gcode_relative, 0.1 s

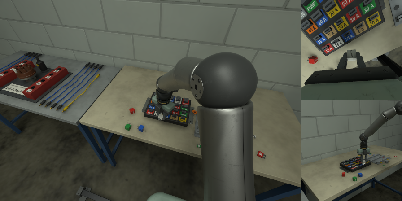R 478 248 92, 2 0 -100, -45 -90 -1, 27. Base. Camera 10 174 688, 67 20 -71, 28 -96 0

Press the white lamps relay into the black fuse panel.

G91 G1 X10.1 Y-4.3 Z2.5 A-2.0 B-6.5 C6.5 S0.0
